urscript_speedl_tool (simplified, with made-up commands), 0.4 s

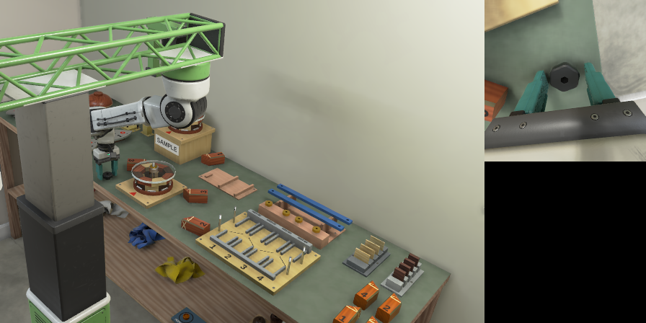R -462 1104 1826, 0 100 0, -75 0 -66, 56. Base. Camera 1126, 5 48 88, 100 -10 0

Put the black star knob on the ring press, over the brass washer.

speedl(in_tool([-0.001, 0.000, 0.001, 0.00, 0.00, 0.00]), a=5)
rq_move(168)
set_base([0.000, 0.000, 0.000])
